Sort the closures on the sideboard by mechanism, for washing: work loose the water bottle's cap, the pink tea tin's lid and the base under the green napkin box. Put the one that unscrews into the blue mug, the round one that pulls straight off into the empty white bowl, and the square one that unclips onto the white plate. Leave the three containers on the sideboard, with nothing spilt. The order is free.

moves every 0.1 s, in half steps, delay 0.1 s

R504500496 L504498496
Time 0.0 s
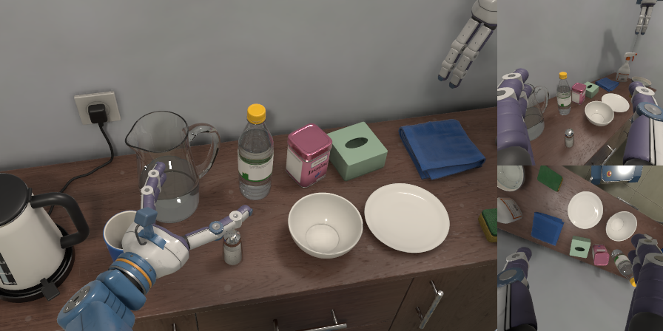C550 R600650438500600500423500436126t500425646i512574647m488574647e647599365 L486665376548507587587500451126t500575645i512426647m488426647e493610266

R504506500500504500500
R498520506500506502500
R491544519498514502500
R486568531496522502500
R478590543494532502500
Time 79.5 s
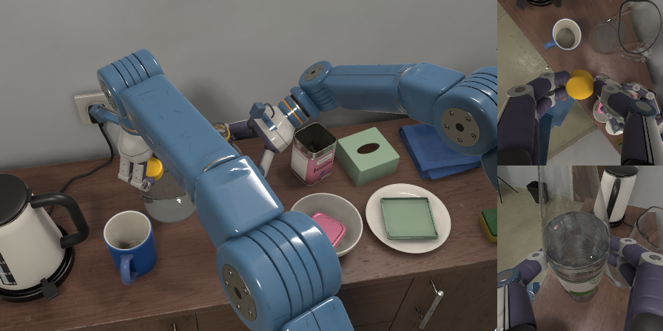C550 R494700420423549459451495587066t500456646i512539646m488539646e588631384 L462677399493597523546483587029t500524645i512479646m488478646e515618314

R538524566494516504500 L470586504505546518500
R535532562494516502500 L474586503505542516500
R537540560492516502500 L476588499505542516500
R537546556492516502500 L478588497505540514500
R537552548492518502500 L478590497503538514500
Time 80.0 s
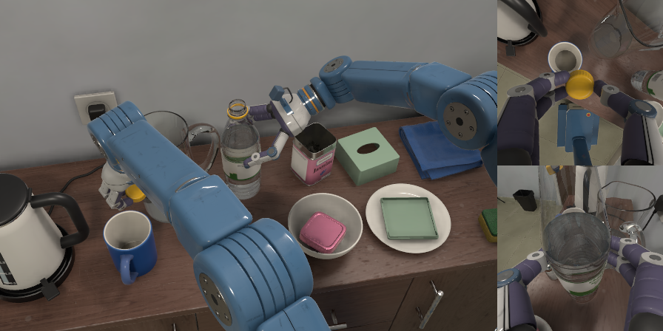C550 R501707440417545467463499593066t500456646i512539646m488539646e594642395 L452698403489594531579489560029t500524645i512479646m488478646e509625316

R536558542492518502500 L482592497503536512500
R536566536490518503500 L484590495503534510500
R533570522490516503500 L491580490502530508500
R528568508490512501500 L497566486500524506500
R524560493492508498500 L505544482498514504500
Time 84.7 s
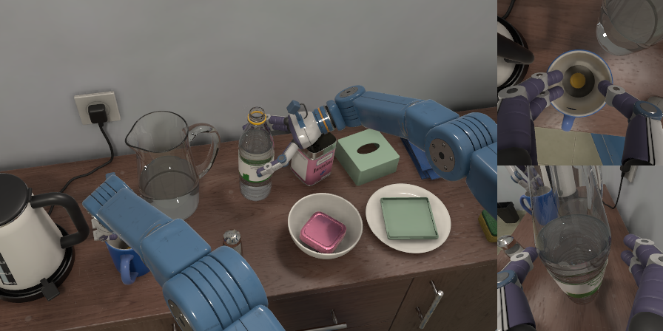C550 R508732458410539480479503598112t500435645i512564647m488563647e597670403 L443734407489591541596500526048t500534645i512468647m488469646e498646321

R520518469
L521520477
R526514471492502496500 L521518477
R535510474
R545504480494502496500 L521510475
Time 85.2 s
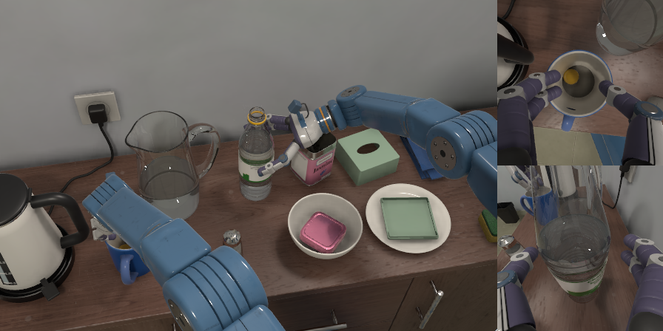C550 R509731459410539480480503598112t500435645i512564647m488563647e597669403 L443733407489591540596500526049t500534645i512467646m488468646e499646321

R555500481 L521498475
R563490485494500498500 L519478473
R567486488496500498500 L518460471
R568478490 L518440467496500496500
R562466493496500498500 L522434463496500498500
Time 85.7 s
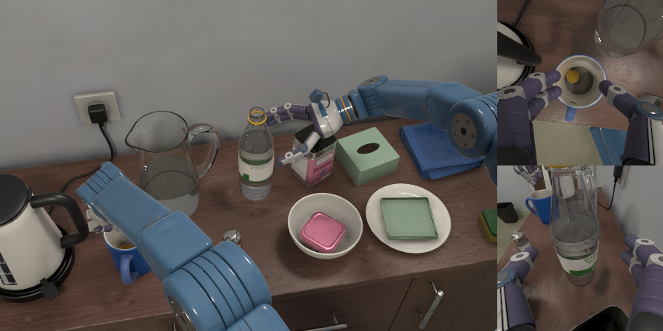C550 R521725461410538481480502598112t500435645i512564647m488563647e604660405 L442723406489591541596500526049t500534645i512467646m488468646e499641319

R556456495 L520438463
R550452497498502498500 L518450465498500496500
R542458498 L514468471
R530470496 L513488479
R518484495
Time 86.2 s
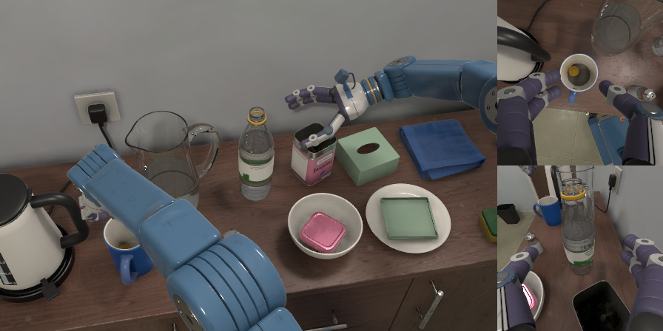C550 R532713463410539482481503598112t500435645i512564647m488563647e614648406 L444707401489591541596500526049t500534645i512467646m488468646e503628313

hold
R506498494500500500500
L507504490
R508498494
hold
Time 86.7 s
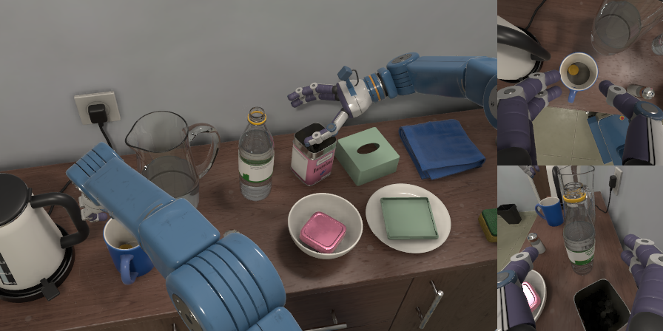C550 R533712463410539481481503598112t500435645i512564647m488563647e616647406 L444707401489591540596499526049t500534645i512467646m488468646e503628313

L509506489
hold
hold
hold
hold
hold
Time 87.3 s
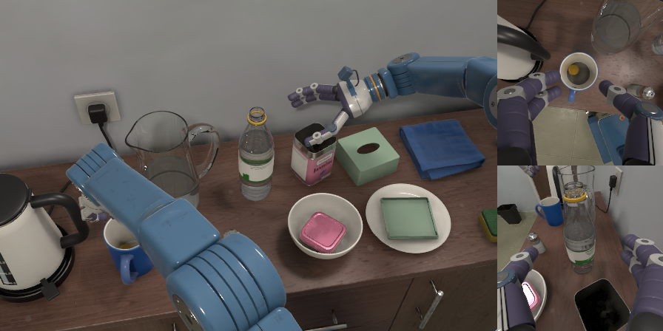C550 R533712463410539481481503598112t500435645i512564647m488563647e616647406 L444708401489591540596499526049t500534645i512467646m488468646e503628313

hold
hold
hold
hold
hold
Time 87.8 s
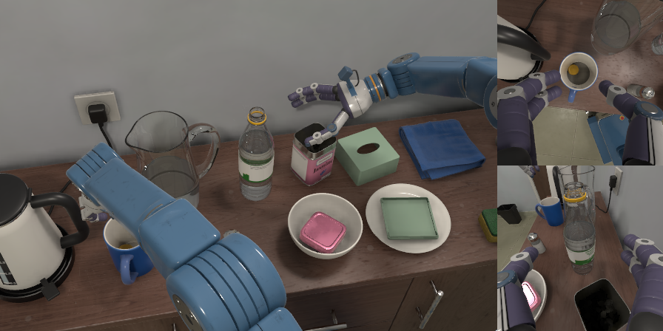C550 R533712463410539481481503598112t500435645i512564647m488563647e616647406 L444707401489591540596499526049t500534645i512467646m488468646e503628313

done
